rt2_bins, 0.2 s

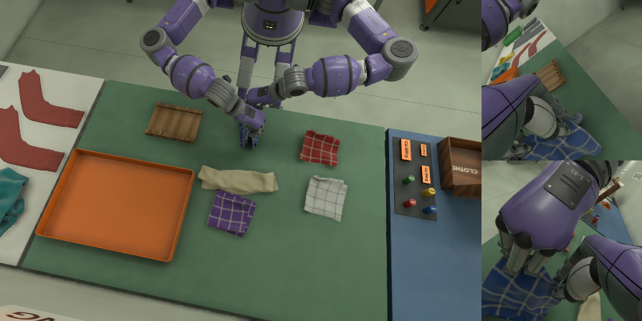R 483 10 125, 0 0 -100, 0 100 0, 1, tips 15 35 126, 22 51 126, 4 52 126, -12 47 122. L 398 12 125, 0 0 -100, -1 100 0, 1, tips 14 -37 126, 22 -52 126, 3 -53 126, -13 -47 121. Base. Camera 957 43 971, -37 -5 -93, -19 98 2

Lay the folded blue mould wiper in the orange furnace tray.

0 128 128 141 128 128 128 255 128 128 128 128 128 128 128 128 128 128 128 128 128 128 141 128 128 128 254 128 128 128 128 128 128 128 128 128 128 128 128 128 128 128
